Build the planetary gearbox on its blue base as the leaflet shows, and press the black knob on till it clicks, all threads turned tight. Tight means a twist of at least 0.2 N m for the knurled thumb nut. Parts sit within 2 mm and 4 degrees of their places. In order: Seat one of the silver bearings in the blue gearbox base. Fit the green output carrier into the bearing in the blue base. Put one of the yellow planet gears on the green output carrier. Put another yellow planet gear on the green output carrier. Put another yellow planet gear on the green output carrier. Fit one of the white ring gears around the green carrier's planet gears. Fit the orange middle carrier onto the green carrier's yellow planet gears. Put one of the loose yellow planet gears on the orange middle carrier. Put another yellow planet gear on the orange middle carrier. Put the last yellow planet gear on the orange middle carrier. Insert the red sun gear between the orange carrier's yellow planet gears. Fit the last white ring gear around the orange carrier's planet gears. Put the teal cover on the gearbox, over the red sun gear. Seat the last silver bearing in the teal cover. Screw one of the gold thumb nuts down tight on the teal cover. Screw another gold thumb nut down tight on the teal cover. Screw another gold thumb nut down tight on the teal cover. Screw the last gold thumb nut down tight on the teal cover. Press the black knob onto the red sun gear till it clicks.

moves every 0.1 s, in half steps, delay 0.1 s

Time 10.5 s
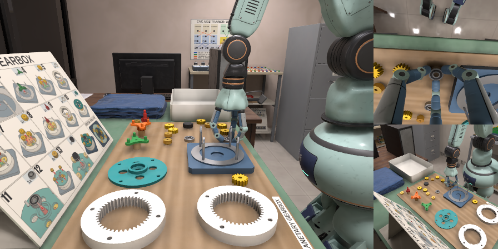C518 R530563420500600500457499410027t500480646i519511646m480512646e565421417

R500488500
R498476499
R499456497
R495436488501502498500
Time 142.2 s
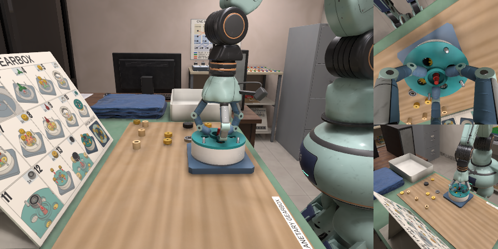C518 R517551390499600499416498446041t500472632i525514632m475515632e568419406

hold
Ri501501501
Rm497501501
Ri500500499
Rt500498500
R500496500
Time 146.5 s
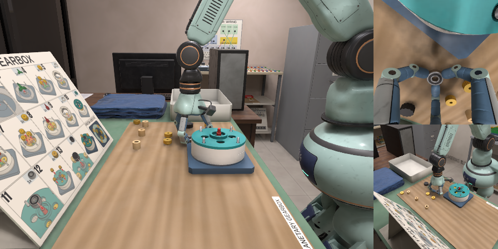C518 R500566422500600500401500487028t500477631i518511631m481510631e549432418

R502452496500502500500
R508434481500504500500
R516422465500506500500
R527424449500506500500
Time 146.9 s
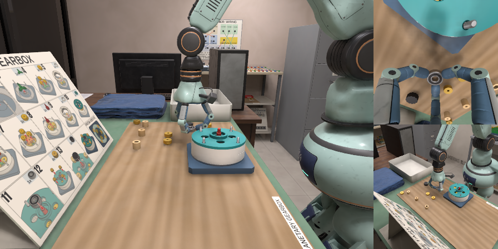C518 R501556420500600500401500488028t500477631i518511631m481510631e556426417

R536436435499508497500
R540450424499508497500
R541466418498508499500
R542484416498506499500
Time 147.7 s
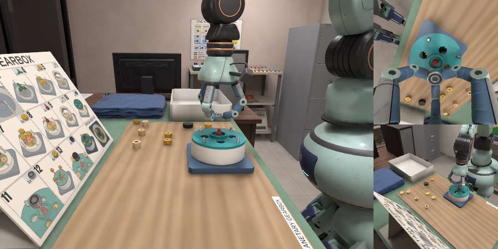C518 R516541391499600500400499498028t500477632i518510631m481510631e574416408

hold
hold
hold
hold
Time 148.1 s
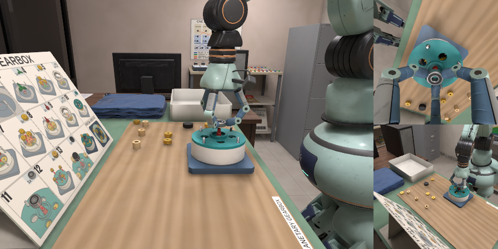C518 R517543389500600500400500499028t500477632i518510631m481510631e573417407

R498502499
R498506499
R500508500
R500510500
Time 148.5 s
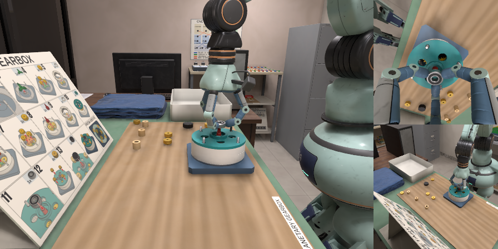C518 R517544389500600500400500499028t500477632i518510631m481510631e572417407

R500512500
R500512500
R500510500
R500510500
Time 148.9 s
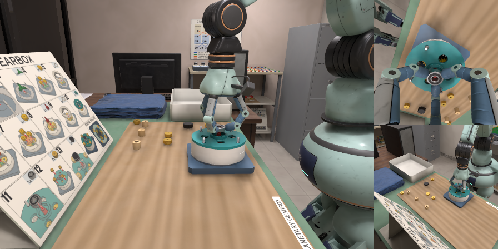C518 R517547389500600500400500499028t500477632i518510631m481510631e570418407

R500510500
R500510500
R500510500
R500508500
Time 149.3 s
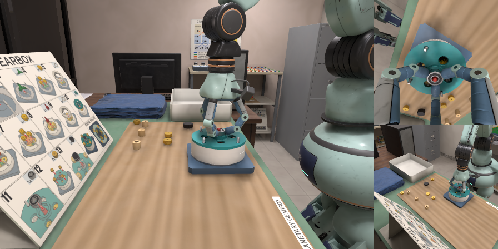C518 R517549389500600500400500499028t500477632i518510631m481510631e569419406

R500498500
hold
R500500500
hold
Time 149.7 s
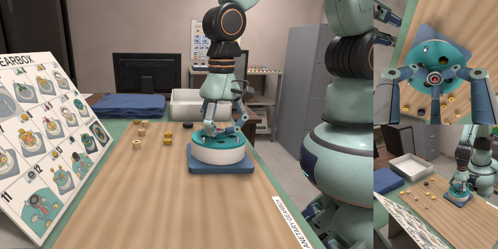C518 R517549389500600500400500499028t500477632i518510631m481510631e569419406

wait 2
Rt500502499i496498498m504498499
Rt500501500i499500500m501500500
Rt500498500i501501500m499501500
Rt500496500i503502500m497502500
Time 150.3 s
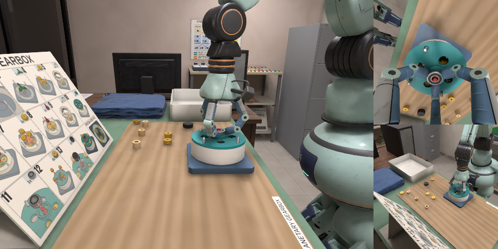C518 R517549389500600500400500499029t500476632i519511632m481511632e568419406

Rt500495500i504502499m496502499
Ri503501500
Rm499501500
hold
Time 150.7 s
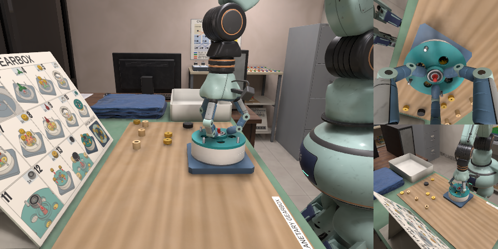C518 R517549389500600500400500499037t500472632i522512632m477513631e568419406

Ri502501500m499501501
Ri502502501
R500498500
R500490500t500501501
R500480500m499501501
R500464500
R500454500
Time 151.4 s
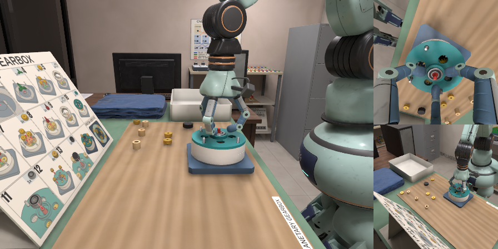C518 R517546389500600500400500499040t500472633i524514633m476514632e572417407

R500458500
R498468499
R498484499
hold
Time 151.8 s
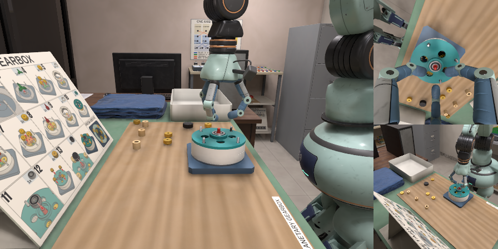C518 R517538389500600500400500499040t500472633i524514633m476514633e577415408

hold
Rt500499501i501501501m499500501
Rt500491507i508505507m492504507
Rt500476514i524514515m476513515
Rt500456513i538521514m463522514
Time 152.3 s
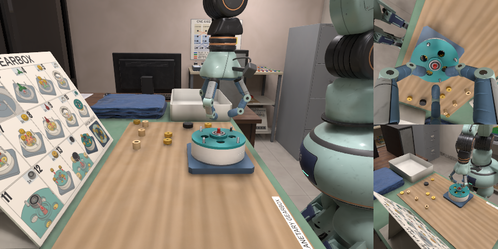C518 R517537389500600500400500499044t500470635i525515634m474515634e577415409

Rt500456507i535520508m465520508
Ri525514500m475515500
Rt500486498i513508498m487508498
hold
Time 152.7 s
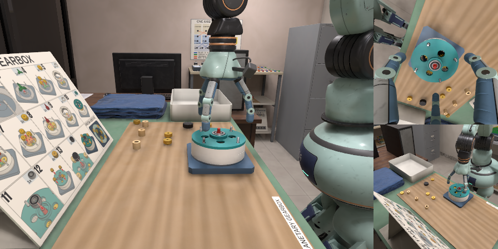C518 R517537389500600500400500499136t500422648i565537648m435537648e577415409

hold
R495482504500484500500t500508500i493496500m507496500
R488466510500466500500t500513500i490494500m510494500
R480462517500456500500
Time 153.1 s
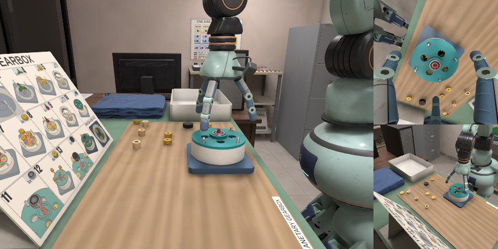C518 R516535390500600500400500491139t500422647i567539648m433539648e579414409

R471468521502450501500t500509499i492495499m508495499
R464478526502444501500t500505499i491495499m509495499
R462486530500438500500t500505500i491495500m509495500
R462492530500434500500t500505500i490494500m510494500
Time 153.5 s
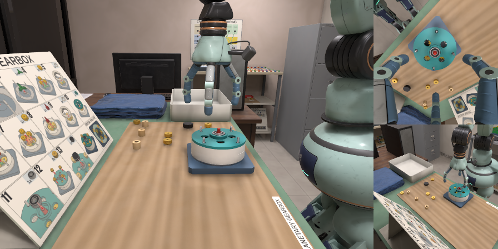C518 R511529394500600500409500459116t500434647i557533647m443533647e578414410

R462498530500432500500t500507500i490494500m510494500
R461502531502426501500t500508500i490494500m510494500
R461506531502424501500t500508500i490494500m510494500
R462512530500422500500t500508500i490494500m510494500
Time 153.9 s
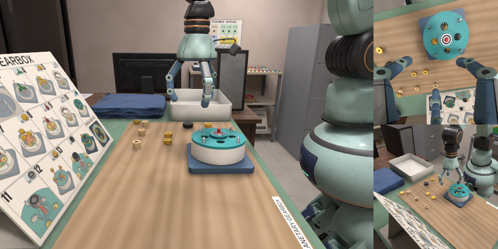C518 R501528401500600500448500415091t500442647i544526647m456525647e571417411

R464516529500424500500t500508500i490494500m510494500
R464520529501422503500t500508500i489494500m511494500
R465524527501422503500t500511500i489494500m511494500
R469530524500424500500t500512500i489494500m511494500
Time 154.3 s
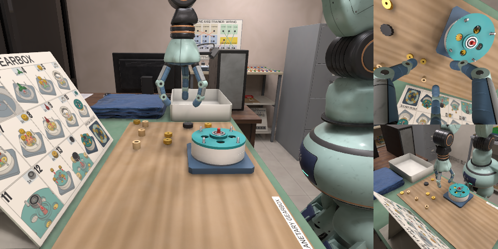C518 R494531407500600500495500400070t500451647i534520647m466520647e566420412

R473534522500426500500t500512500i495497500m505497500
R474538520501428503500t500512500i495497500m505497500
R477540517501432503500t500512500
R483542516500436500500t500502500i495497499m505497499
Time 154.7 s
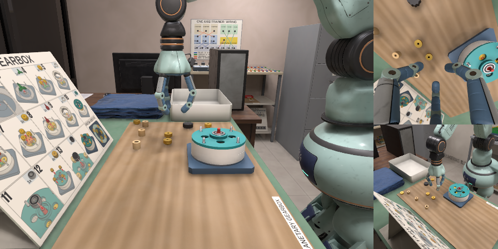C518 R488539412500600500550500413046t500465647i525515647m475515647e558425413

R486544513500438500500t500504498i491495497m509495497
R489548508499444502500t500502499i498499499m502499499
R493548505501452503500t500507499i496498499m504498499
R495546504502464501500t500502501i504502501m496502501
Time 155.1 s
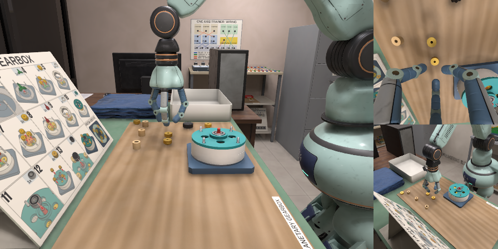C518 R484548415500600499583499444031t500472646i518511645m482511645e550430414

R499542502500472500500t500499500i501500500m499500500
R500526500t500499501i504502501m496502501
R500508500499496502500
hold
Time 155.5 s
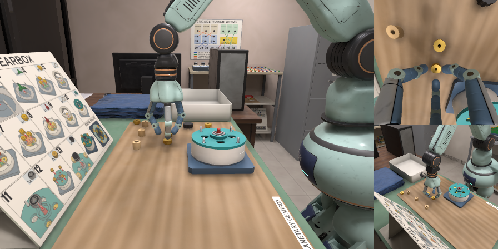C518 R484557415500600500593500463033t500473646i520512646m480511646e546434415

hold
R502508501
R502518501
R502524501
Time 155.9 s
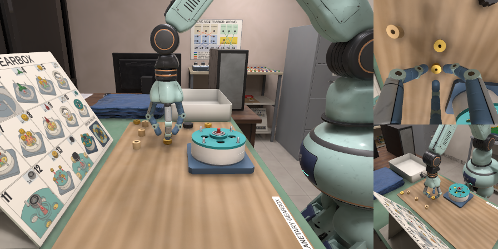C518 R484557415500600500593500463036t500474647i522513646m478513646e546434415

R502524501t500505500i497498500m503498500
R500518500t500503499i497498499m503498499
R500510500t500504500i497498500m503498500
R500504500t500503499i497498499m503498499
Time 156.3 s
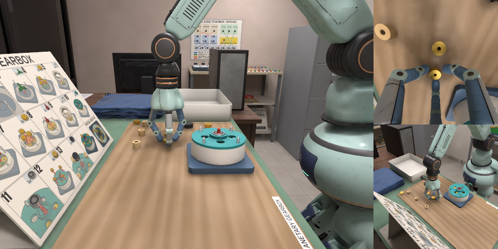C518 R484562415500600499593500463031t500477646i520512646m480512646e543436415

Rt500507498i492496497m508496497
Rt500501500i499500500m501500500
Rt500503499i496498499m504498499
Rt500506498i492496497m508495497
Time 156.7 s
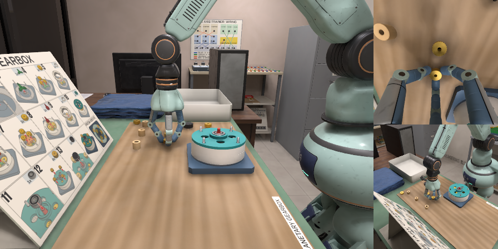C518 R484563415500600500593500463022t500481645i516509645m484509645e543436415

Rt500509496i489494494m511494494
Ri490494495m510494495
Rt500509497m511494495
hold
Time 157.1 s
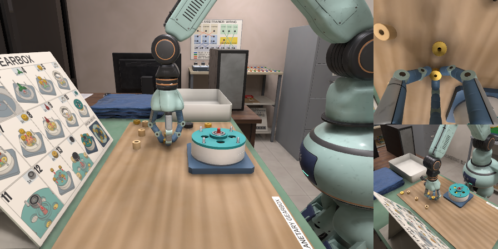C518 R484563415500600500593500463020t500482645i515509644m484509645e543436415

hold
Rt500508496
hold
R500492500
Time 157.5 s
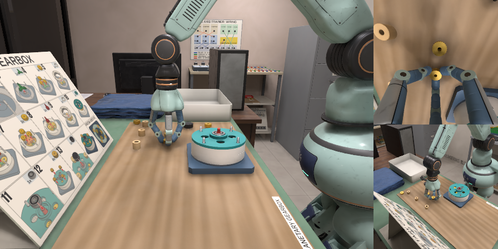C518 R484563415500600499593500463020t500482646i515509645m485509645e543436415

R501482498
R504468497500498500500
R508456493500494500500
R525440482501488498500
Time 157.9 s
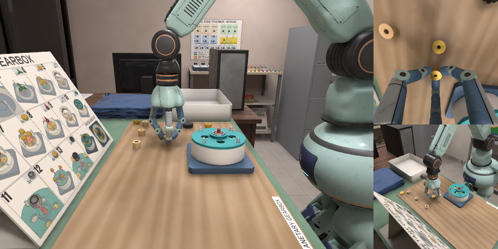C518 R484559415500600500593500464020t500482645i515509645m485509645e545434415

R543430470501482498500
R557434460500480500500
R564444455500478500500
R567460454501480498500
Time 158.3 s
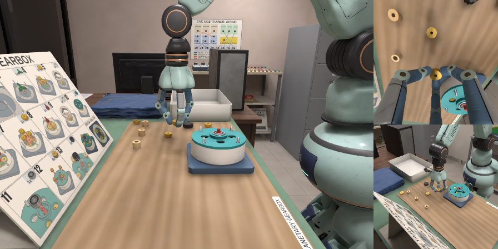C518 R493545409499600500597501475020t500482645i515509645m485509645e558425412

R564474455499482497500
R546496468498486499500
R525514482498490499500
R509516491
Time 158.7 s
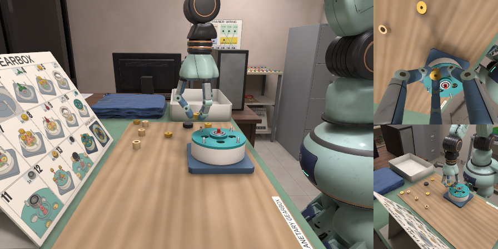C518 R506539400499600500599501488020t500482645i515509645m485509645e569418410

hold
hold
hold
hold
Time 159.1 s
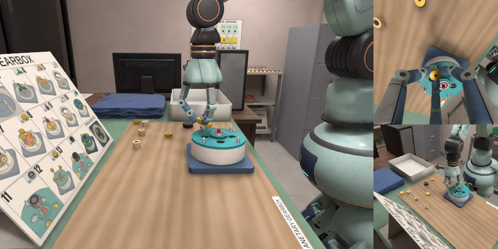C518 R507542399500600500600500490020t500482645i515509645m485509645e568418410

R500504500
R502506501
R502508501
R499510502
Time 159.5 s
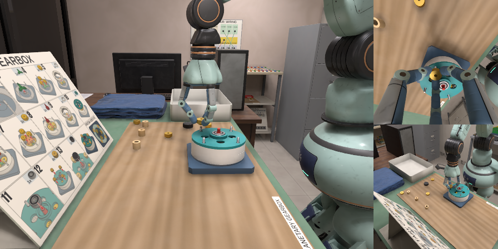C518 R507542399500600500600500490020t500482645i515509645m485509645e568419410

R498512499
R500510500
R500510500
R500510500
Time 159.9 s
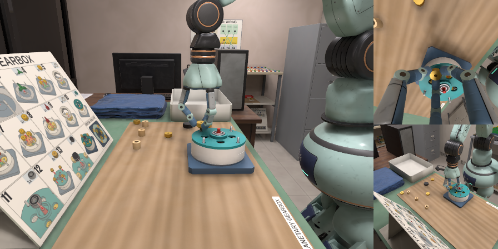C518 R507545399500600500600500490020t500482645i515509645m485509645e566420410

R500508500
R502506501
R502506501
hold
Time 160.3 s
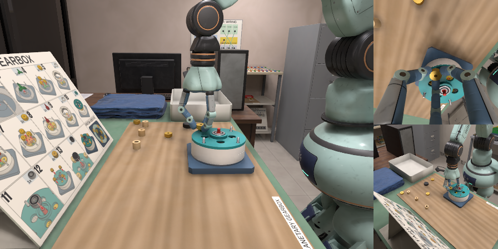C518 R507546399500600500600500490019t500482645i515509644m485509645e565420410

R500500500
hold
hold
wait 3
R502500501500550500500t500510495i488493494m514493492
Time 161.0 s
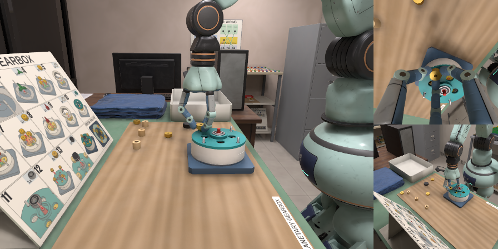C518 R507546399500600500600500490019t500482645i515509645m485509645e565420410

R500500500500598500500t500516492i480489489m521489487
R500500500501616498500t500517491i479489488m522488486
R500500500501618498500m521487486
R500500500500620500500i479489487
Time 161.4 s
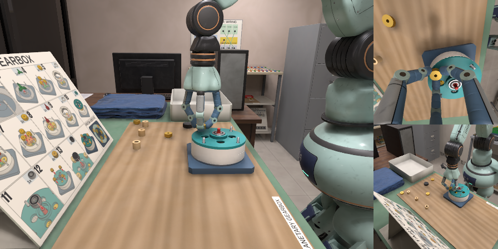C518 R507546399500600500562500422018t500483645i515508645m486509645e565420409

R500500500500618500500
R500500500500620500500
R498500499501618498500
R499500502501618498500
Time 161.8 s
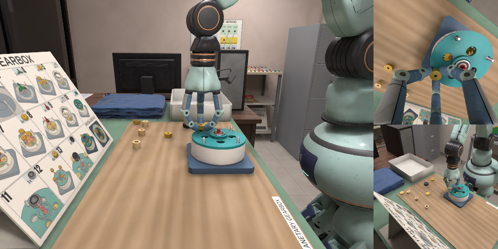C518 R507546399500600500489500401018t500483645i515508645m486509645e565420409

R499500502500618500500
R499498502500620500500
R499498502500618500500
R499500502500620500500
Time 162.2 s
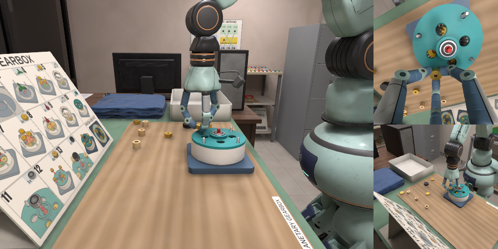C518 R507546399500600500416500446018t500483645i515508645m486509645e565420409

R499500502500618500500
R499498502500618500500
R499498502500618500500
R499500502500618500500i478490487m520487487
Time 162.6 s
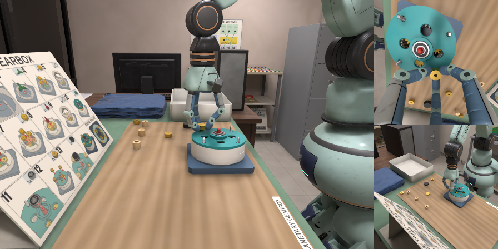C518 R507546399500600500409500541018t500483645i515508645m486509645e565420410

R499500502500620500500
R499498502500620500500
R501498503500618500500
R501498503500618500500
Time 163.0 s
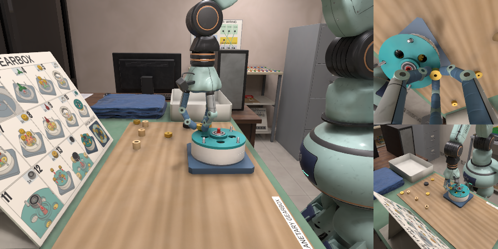C518 R507546399500600499464501593018t500482645i515508645m486508645e565420410

R501498503501620498500
R501498503501620498500
R500500500502620501500t500513494i483493491m515490491
R502500501502620501500t500505498i494497497m506497497
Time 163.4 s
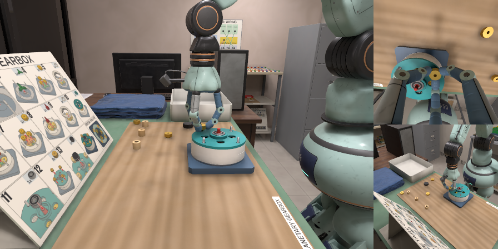C518 R507546399500600500550500586018t500482645i514508645m485508645e565420410

R502498501500610500500t500499500i501500500m500501500
R500500500500568500500t500497500i503501500m499502500
R500500500500526500500
hold
